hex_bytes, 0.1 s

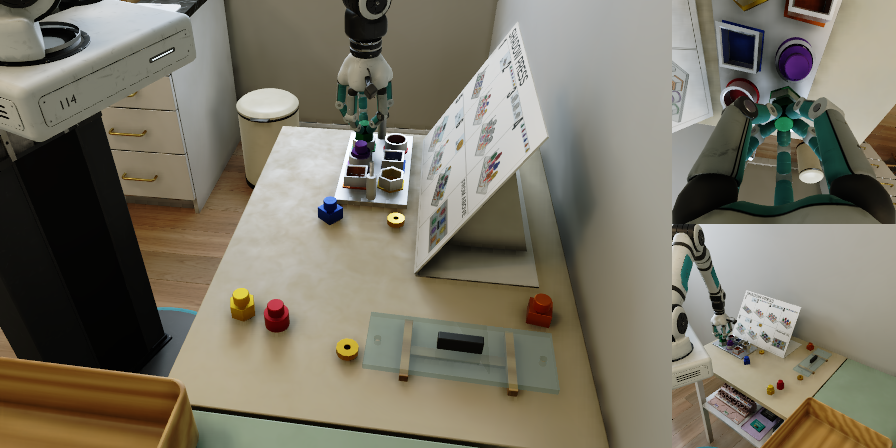R 51 570 1040, 1 100 0, -63 0 77, 18, tips 0 -18 145, 17 -6 145, 10 14 145, -10 13 145, -16 -6 145. Base. Camera 1418, -1 62 78, 100 1 0

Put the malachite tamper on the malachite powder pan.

804806819800800800FA9800800800800800800800800800800800800800800800800800800
